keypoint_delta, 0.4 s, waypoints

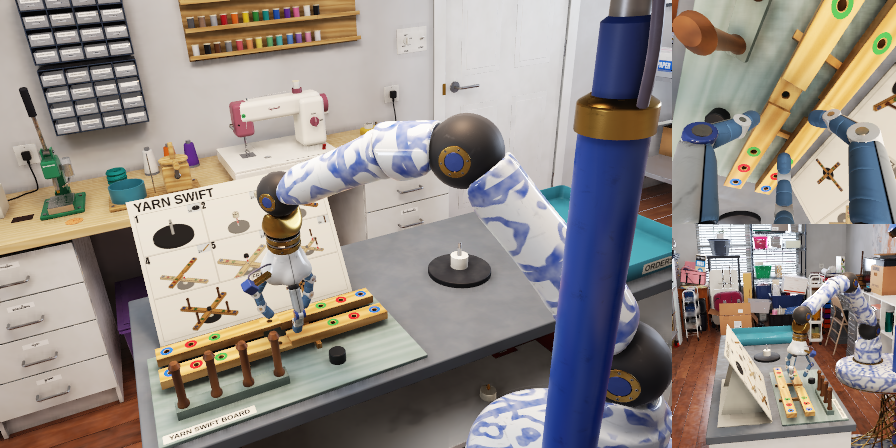R -130 560 835, -5 99 10, -38 -11 92, 63, tips 0 -39 146, 34 20 147, -34 20 146. Base. Camera 641, -3 42 91, 100 8 0

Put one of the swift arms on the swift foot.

R479543506542490484538508493t500501500i499500500m501500500 B500500500
